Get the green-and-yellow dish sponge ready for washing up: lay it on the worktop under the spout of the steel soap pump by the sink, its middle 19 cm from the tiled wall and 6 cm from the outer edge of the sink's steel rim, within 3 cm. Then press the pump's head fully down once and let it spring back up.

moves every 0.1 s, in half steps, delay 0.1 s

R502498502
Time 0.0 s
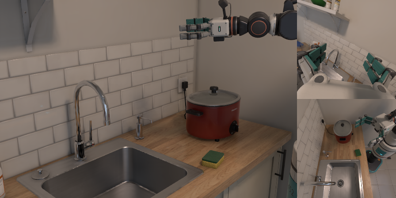C516 R531521548404507528527491596120e704487500

R502502502
R502514502e500518500
R502530502e502536500
R502544502e500542500
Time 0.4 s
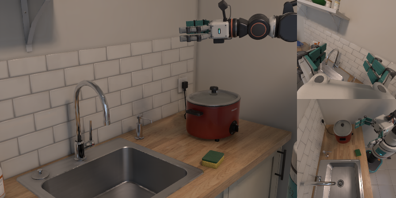C516 R531525548404507528528491596120e704491500

R502548502e496540500
R502548502e498540500
R502542500e500540500
R502536500e502540500
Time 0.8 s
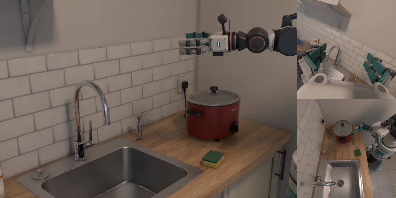C516 R531537548404507528527491596120e703499500

R502534502e502540500
R502532502e504542500
R502524502e506542499
Re506524499
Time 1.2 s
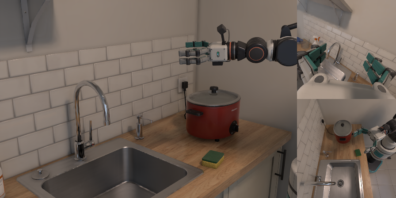C516 R531543548404507528528491596120e704509500

hold
hold
hold
hold
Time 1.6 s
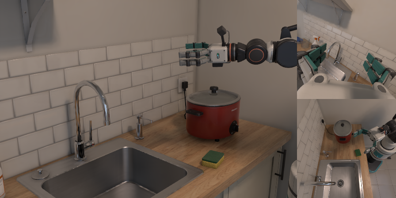C516 R531543548404507528528491596120e704509500

R501508490492500499500
R502520478483502496500
R500532466475506491500
R499540456467508490500
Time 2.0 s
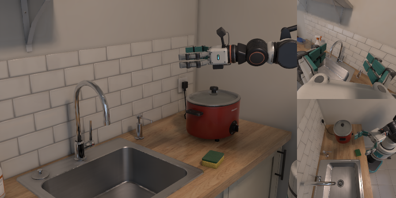C516 R531548544405514529529501596120e705509503

R502550443459510488500
R504562429450514485500
R506566423444518484500
R507568421442522484500
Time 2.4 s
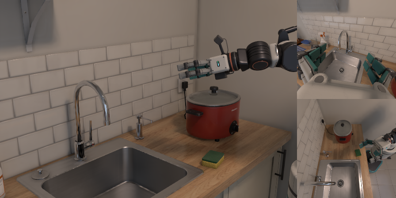C516 R531561529411533531541531586120e703508514

R511570420442524484500
R513570420444526484500
R514572424444530486500
R514574426444534488500
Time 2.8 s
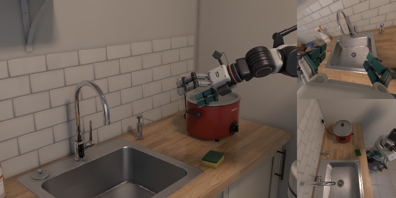C516 R533577512422554530561557555120e692504522

R517574430446536488500
R517576434448538488500
R518580442449542489500
R521582449451544491500
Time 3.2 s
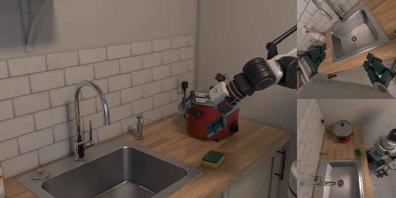C516 R537594497434570528575566509120e677499521

R524586465455546491500
R526588481457548493500
R527586505457550495500
R532582531459552494500
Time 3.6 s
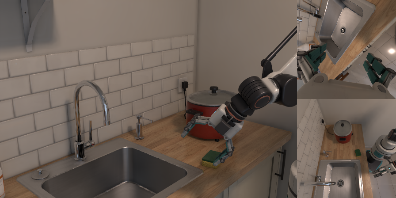C516 R542616494449582524569556454120e663497516

R534572555463552496500
R534558575465552496500
R536546587470552497500
R534534595472552499500
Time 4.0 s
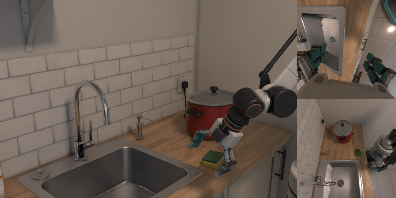C516 R550629510459589520543539419120e659497513

R531526597474552501500
R531518599476554501500
R531512601478554500500
R531508601480554502500
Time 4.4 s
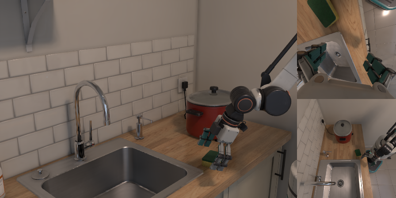C516 R557634532466592517505520402120e659497513

R529506601482554504500
R531502603482556504500
R531498597485552506500
R528498588489546505500
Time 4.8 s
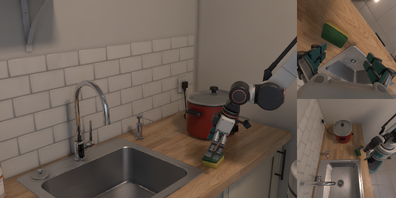C516 R563635553469593517465505406120e658497512

R524496570490538505500
R516496551494528503500
R511496529498516502500
R505496511
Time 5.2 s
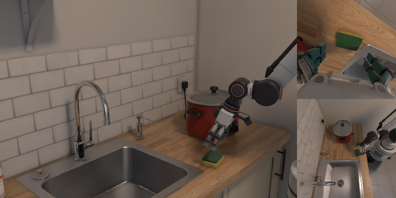C516 R566635563469594517449499414120e656497513

hold
hold
hold
hold
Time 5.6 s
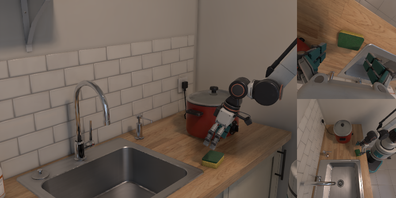C516 R566635563469593518449500414120e657497513

hold
R502496500
hold
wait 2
R502506500
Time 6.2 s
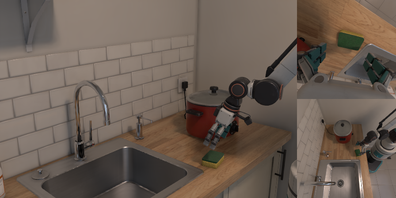C516 R566634563469593518449500414120e657497513

R500518498500500500496
R496536496
R494548497500500500492
R496550496
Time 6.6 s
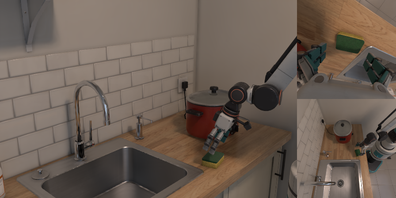C516 R565644562469593518449500414112e646498518

R500546496
R502534498
R502522500
hold
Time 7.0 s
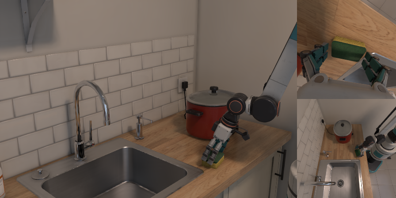C516 R565651562469593518449500414112e634500525

R502500500
R504498500500500500468
hold
hold
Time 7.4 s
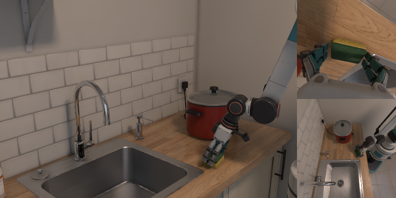C516 R565651562469593518449500414112e633501525

hold
hold
hold
R500500500
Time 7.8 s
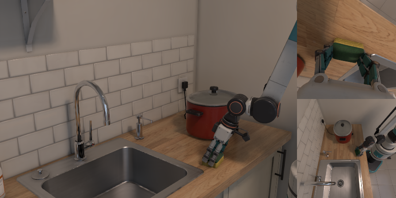C516 R565651562469593518449500414081e634500525

R500492500
R500482500
R494468505
R489456511
